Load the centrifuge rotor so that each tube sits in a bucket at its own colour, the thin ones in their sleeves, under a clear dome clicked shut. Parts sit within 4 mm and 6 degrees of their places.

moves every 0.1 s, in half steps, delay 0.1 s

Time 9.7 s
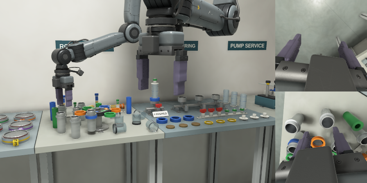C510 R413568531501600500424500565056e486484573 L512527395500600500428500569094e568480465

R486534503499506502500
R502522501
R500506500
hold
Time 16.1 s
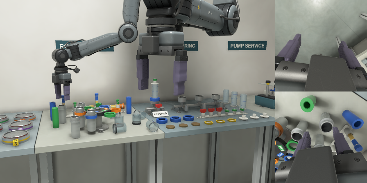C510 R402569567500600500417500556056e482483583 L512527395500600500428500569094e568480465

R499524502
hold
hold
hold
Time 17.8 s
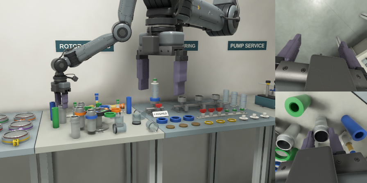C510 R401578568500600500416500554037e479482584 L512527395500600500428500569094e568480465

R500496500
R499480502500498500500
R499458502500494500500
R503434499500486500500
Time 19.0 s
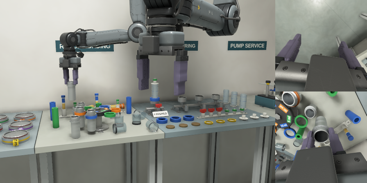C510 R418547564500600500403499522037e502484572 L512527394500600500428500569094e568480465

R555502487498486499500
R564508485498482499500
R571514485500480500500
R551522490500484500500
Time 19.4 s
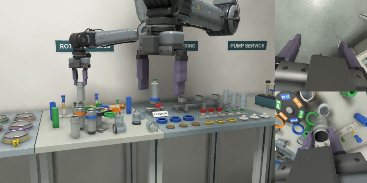C510 R432549561500600500400500509037e514482577 L512527394500600500428500569094e568480465

R526526495500490500500
R508516497
hold
hold
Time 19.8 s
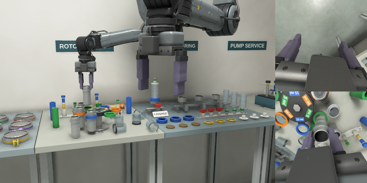C510 R436552560500600500400500504037e515481584 L512527395500600500428500569094e568480465

hold
hold
hold
R502512501
R502526501
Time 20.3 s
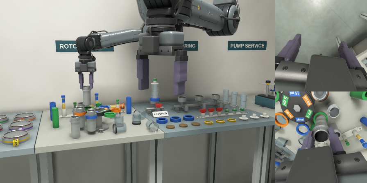C510 R436553560500600500400500505037e515481585 L512527394500600500428500569094e568480465

R499534502
R498540499e483496532
R500554500
R500564500
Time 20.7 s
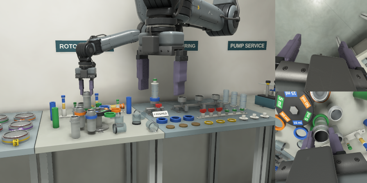C510 R436563560500600500400500505037e511480594 L513527394500600500428500569094e568480465

R499560502
R500548500500500500514
R500528500
R500510500
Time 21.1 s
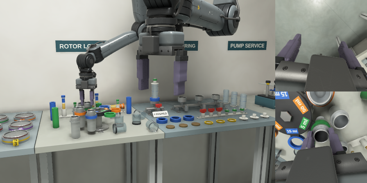C510 R436574560500600500400500505037e505480598 L512527395500600500428500569094e568480465

hold
R500500500
hold
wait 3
R500480500
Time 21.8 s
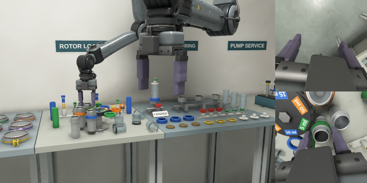C510 R436574560500600500400500505051e505480599 L512527395500600500428500569094e568480465

R499462504500500500505
R490462520
R475470540
R461482560
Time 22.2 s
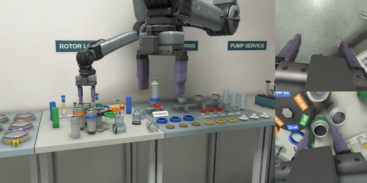C510 R434567563500600500400500505051e507480596 L513527394500600500428500569094e568480465

R454496572
R455510568
R465522555
R481530531
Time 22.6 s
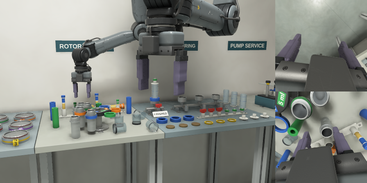C510 R425568578500600500400500505056e500480598 L512527395500600500428500569094e568480465

R493532512500500500500
R499522502
hold
hold
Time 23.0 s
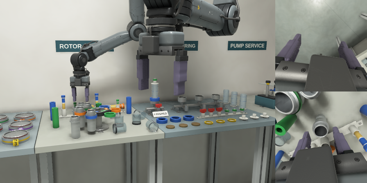C510 R423573581500600500400500504056e498480600 L512527395500600500428500569094e568480465

hold
R503516499
R504532500500500500476
R502526501
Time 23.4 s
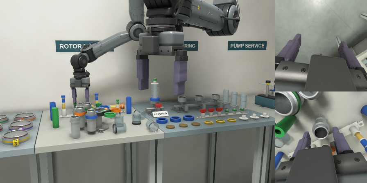C510 R424577581500600500400500505056e497479601 L512527395500600500428500569094e568480465

R498512499
R498504499
hold
hold
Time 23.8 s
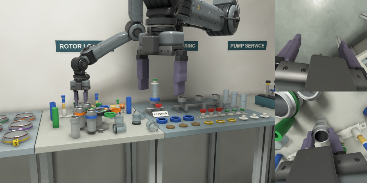C510 R424578581500600500400500504037e496479601 L512527395500600500428500569094e568480465

hold
R502500501500500500493
R502500501500500500504
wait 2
R498480499
R498456499500496500500e518504488
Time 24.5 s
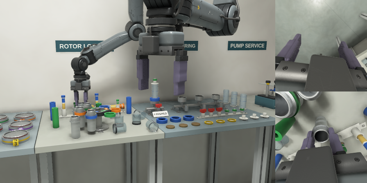C510 R424578581500600500400500504037e497479601 L512527395500600500428500569094e568480465

R498430499500492500500
R501412496498488499500
R501404487501486498500
R502408473501486498500e509524387
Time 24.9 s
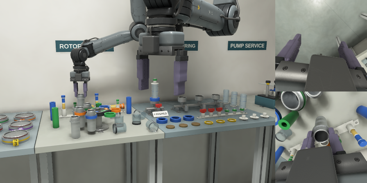C510 R424561580500600500400500497037e502482592 L512527395500600500428500569094e568480465

R513430445500486500500e520518370
R528456421501486498500e532506399
R545478419501486498500e545496458
R560492431500486500500e554492511
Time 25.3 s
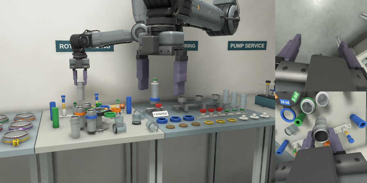C510 R428547567500600500401500487037e509483572 L513527394500600500428500569094e568480465

R581500464500486500500
R595502495498486499500
R591508521498486499500
R576516537500488500500
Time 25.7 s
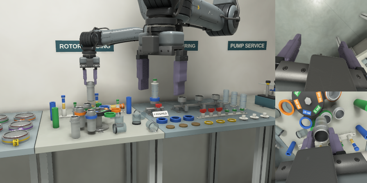C510 R446547561500600500403500476037e524478587 L513527394500600500428500569094e568480465

R552524532500490500500
R529528518498494499500
R512518507
hold
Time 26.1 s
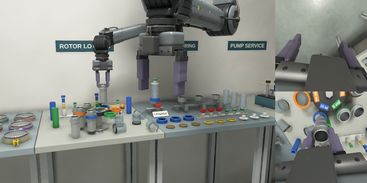C510 R456552567500600500405500470037e525471606 L512527395500600500428500569094e568480465

hold
hold
hold
hold
R500512500
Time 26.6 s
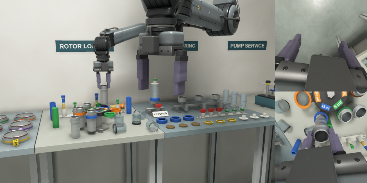C510 R456552566500600500404500470037e525471606 L512527395500600500428500569094e568480465

R500526500501500503500
R499534502
R499540502
R501554498
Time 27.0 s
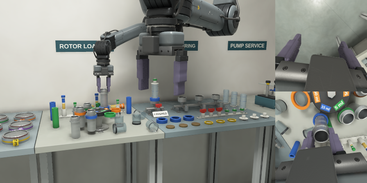C510 R456560567499600501404499470037e519469614 L512527395500600500428500569094e568480465

R500564500
R499560502
R500548500500500500514e480508496
R500528500
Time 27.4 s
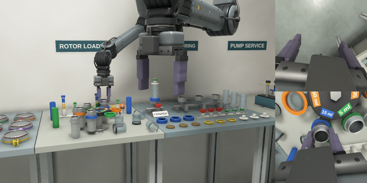C510 R456573567499600501405499470037e512470616 L512527395500600500428500569094e568480465

R500510500
R500502500
hold
hold
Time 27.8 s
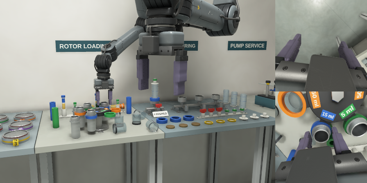C510 R456574567499600501404499470051e512470616 L512527395500600500428500569094e568480465

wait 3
R500478500
R496458500500502500497
R474458505500506500500
R451466510501512498500
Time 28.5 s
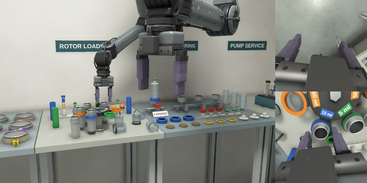C510 R455568567499600501404499472051e514470615 L513527395500600500428500569094e568480465

R425480515501518498500
R409494517500520500500
R399500520500520500500
R397500521500518500500
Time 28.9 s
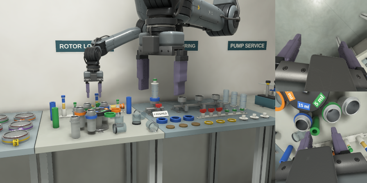C510 R438565570499600501401499485048e506478603 L512527395500600500428500569094e568480465

R400498518500518500500
R402498519500520500500
R399500520500520500500e420508468
R399500520500520500500
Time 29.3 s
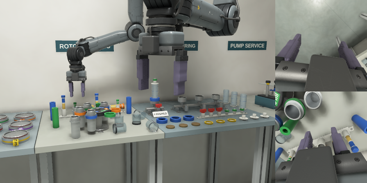C510 R415565575500600500400500500048e489481596 L512527395500600500428500569094e568480465

R400498518500520500500
R401500521502520501500
R411508518502518501500
R428516514500516500500
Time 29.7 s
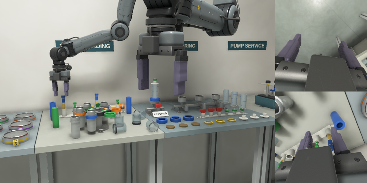C510 R393565579500600500401500515048e468478592 L512527395500600500428500569094e568480465

R458528509500510500500
R483534504499504502500
R499524502499502502500
hold
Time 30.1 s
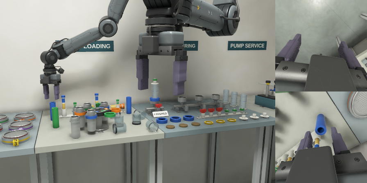C510 R385571581500600500402500522048e460475591 L512527395500600500428500569094e568480465

hold
hold
R501512498
R500524496502500501476
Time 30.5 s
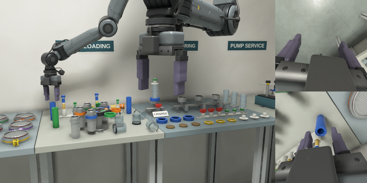C510 R385573581500600500402500522048e460474591 L512527395500600500428500569094e568480465

R499520497
R500512500
hold
hold
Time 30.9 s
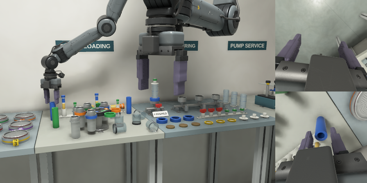C510 R385576581500600500402500522030e458474591 L512527395500600500428500569094e568480465

hold
hold
R500500500500500500494
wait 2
R500480500500502500500
R501456498503504499500
R503432497508508501500
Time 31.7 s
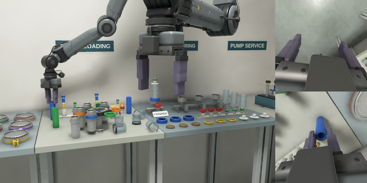C510 R385573581500600501403499523029e461475591 L512527394500600500428500569094e568480465

R510416491511512504500
R522414483511516504500
R535416473511518504500
R546426460509518504500
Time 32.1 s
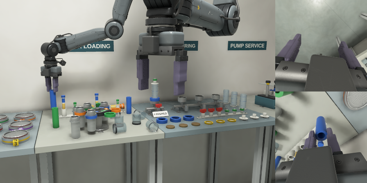C510 R388554578497600509406494532029e474480588 L512527395500600500428500569094e568480465

R556440451507520505500
R564454444504520506500
R569468440502520505500
R571480436499520504500
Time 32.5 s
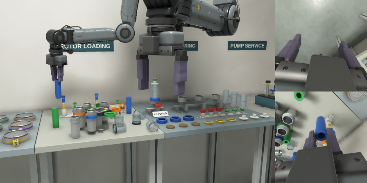C510 R401542567494599514412488546029e489484581 L512527395500600500428500569094e568480465

R566488438497520503500
R554494451496516500500
R541498463496510500500
R538500464496510500500
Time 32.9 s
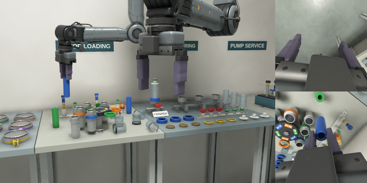C510 R414539555494599513419488557029e499484580 L512527394500600500428500569094e568480465

R543502461496512500500
R557502450494516500500
R568502437492518499500
R574504433491518496500
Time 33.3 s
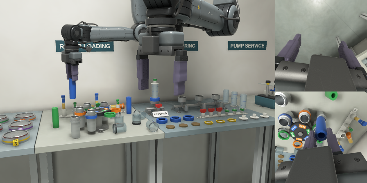C510 R426540544495599509426490566029e506483581 L512527395500600500428500569094e568480465

R574506433491518496500
R571510436491518496500
R564514442491516494500
R544518460493512495500
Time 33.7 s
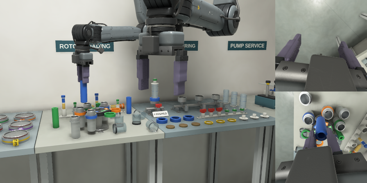C510 R442541530498600503436497576029e512482583 L512527395500600500428500569094e568480465

R525520476494508498500
R510514491
hold
hold
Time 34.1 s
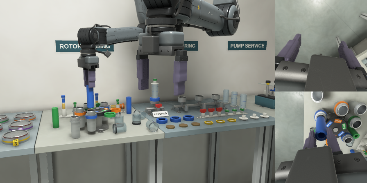C510 R447545525500600500439500580029e512482585 L512527395500600500428500569094e568480465

hold
hold
R500510500502500501500
R501522503
R501528503
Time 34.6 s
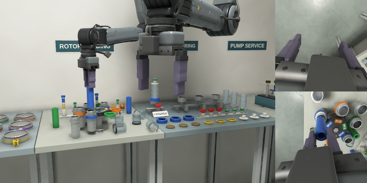C510 R447546525500600501439499580029e510482586 L512527394500600500428500569094e568480465

R502532501
R500544500
R500556500
R499562502
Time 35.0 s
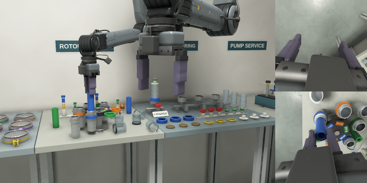C510 R447555525500600501439499580029e505482590 L512527395500600500428500569094e568480465

R500562500
R498554499
R500542500500500500514
R500524500
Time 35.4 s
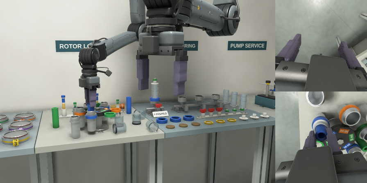C510 R447568525500600501439499580029e499482591 L512527395500600500428500569094e568480465

R500510500
hold
hold
hold
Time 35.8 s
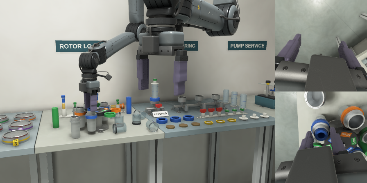C510 R447571525500600501439499580043e498482590 L512527395500600500428500569094e568480465

hold
hold
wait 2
R502480501
R503462508500504500505
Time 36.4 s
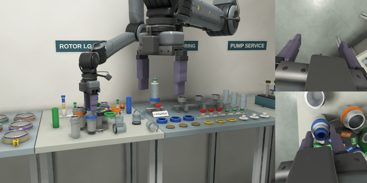C510 R447569525500600501439499579043e499482591 L512527395500600500428500569094e568480465

R513462533500510500500
R526472560500514500500
R536486581500518500500
R540498589500520500500
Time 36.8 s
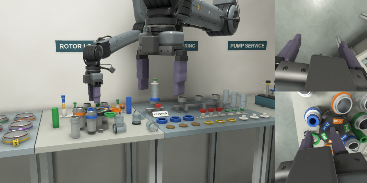C510 R452562537500600501448499585048e511479598 L512527395500600500428500569094e568480465

R541502592500520500500
R541500592500518500500
R540500594500518500500e559458541
R540502594500520500500e559456535
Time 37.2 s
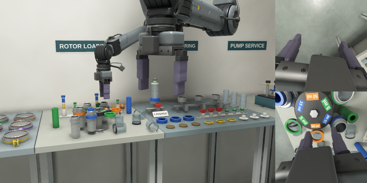C510 R461563558500600500461500592048e526470607 L512527394500600500428500569094e568480465

R540500594500520500500
R541500592500520500500
R541500592500520500500
R541500592500520500500
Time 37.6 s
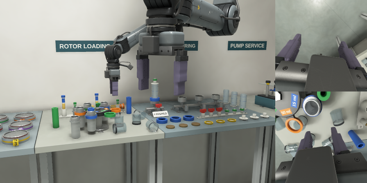C510 R471562579500600500476500597048e539461611 L512527395500600500428500569094e568480465

R541500592500520500500
R541502592500520500500
R539502591500520500500
R537504590500520500500
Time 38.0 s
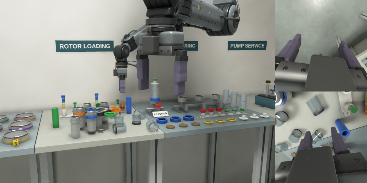C510 R480563599500600500492500600048e547453612 L512527395500600500428500569094e568480465

R534518581500518500500
R530532566500516500500
R517538539500512500500
R504536512
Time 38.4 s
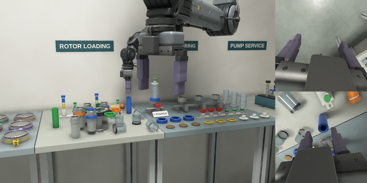C510 R486569614500600499504501600048e548452613 L513527395500600500428500569094e568480465

R499522502
R500508500
hold
hold
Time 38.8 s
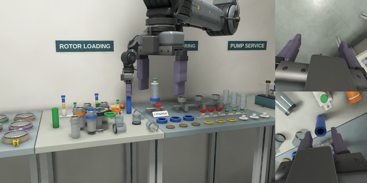C510 R486572614500600500504500600048e547453613 L512527395500600500428500569094e568480465

R499512497500502500500
R499524497501502498476
R499520497
R500510500
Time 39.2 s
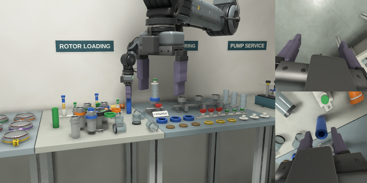C510 R486575613501600500505500600048e545455612 L512527394500600500428500569094e568480465

hold
R500502500
hold
hold
R500502500502500501494
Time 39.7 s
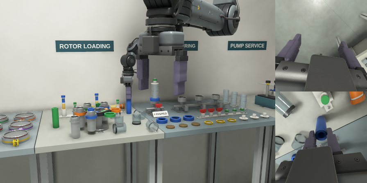C510 R486576613501600500505500600029e545455612 L512527395500600500428500569094e568480465

hold
hold
hold
R499478502499496502500
